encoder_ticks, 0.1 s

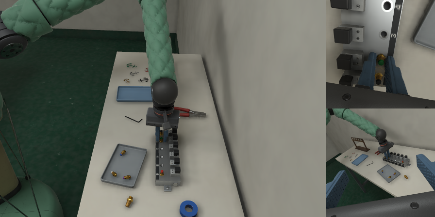R joints 47 24 -10 119 -74 82 -14, 648 -92 1227, -5 98 -19, 100 3 -9, 110. L joints -32 117 7 119 98 -56 164, 600 512 847, 0 0 -100, -79 -61 0, 16. Torso joints 595. Camera 1085 -32 1563, -52 58 -62, 72 69 5
2586,2318,1935,3399,1208,2978,1885,110,1686,3374,2131,3403,3166,1414,3912,16,595

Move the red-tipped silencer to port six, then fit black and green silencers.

2586,2318,1935,3399,1208,2978,1885,110,1686,3372,2132,3403,3166,1413,3889,0,595
